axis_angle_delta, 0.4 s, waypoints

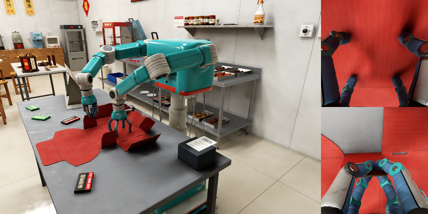R 551 -107 74, -8 -1 -100, -72 70 5, 6, tips 0 -8 124, 9 0 124, 0 11 124, -12 0 123. L 456 55 15, 1 -1 -100, -72 70 -1, 93, tips 0 53 123, 53 0 123, 0 -53 123, -54 0 123. Base. Camera 882 1049 547, -54 -77 -35, -82 58 -1

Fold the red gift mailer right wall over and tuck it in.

right position: -0.8 0.0 0.0; rotation: 0.04 -1.00 0.00 7.2; gripper: 0.0; thumb: 0.0 1.3 -0.8; index: -1.8 0.0 -1.1; middle: 0.0 -1.7 -1.0; ring: 1.6 0.0 -0.8
left position: -0.1 0.1 -0.8; rotation: 0.98 -0.14 -0.12 0.5; gripper: 9.4; thumb: 0.0 0.0 0.0; index: 0.3 0.0 0.1; middle: 0.0 0.0 0.0; ring: -0.3 0.0 0.0
